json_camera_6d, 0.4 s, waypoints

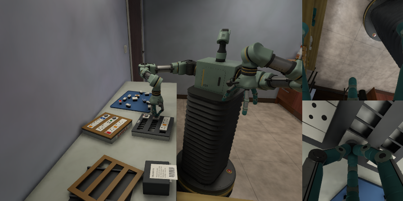R 35 95 1161, 1 91 42, -97 -10 23, 3, tips 0 -12 147, 7 4 147, -7 4 147. L 433 17 800, 1 90 43, -70 -30 65, 142, tips 0 82 147, 71 -41 147, -71 -41 147. Base. Camera 658, -1 -90 -43
{"right": {"position": [0.035, 0.095, 1.161], "rotation": [-0.254, 0.412, -0.875, -0.967, -0.099, 0.234], "gripper": 0.003, "thumb": [0.000, -0.012, 0.147], "index": [0.007, 0.004, 0.147], "middle": [-0.007, 0.004, 0.147]}, "left": {"position": [0.433, 0.017, 0.800], "rotation": [-0.719, 0.308, -0.624, -0.695, -0.300, 0.653], "gripper": 0.142, "thumb": [0.000, 0.082, 0.147], "index": [0.071, -0.041, 0.147], "middle": [-0.071, -0.041, 0.147]}, "base": [0.000, 0.000, 0.000]}

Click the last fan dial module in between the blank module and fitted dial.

{"right": {"position": [0.037, 0.117, 1.173], "rotation": [-0.254, 0.413, -0.875, -0.967, -0.099, 0.234], "gripper": 0.002, "thumb": [0.000, -0.012, 0.147], "index": [0.006, 0.003, 0.146], "middle": [-0.007, 0.004, 0.147]}, "left": {"position": [0.434, 0.017, 0.800], "rotation": [-0.719, 0.307, -0.624, -0.695, -0.300, 0.653], "gripper": 0.142, "thumb": [0.000, 0.082, 0.147], "index": [0.071, -0.041, 0.147], "middle": [-0.071, -0.041, 0.147]}, "base": [0.000, 0.000, 0.000]}
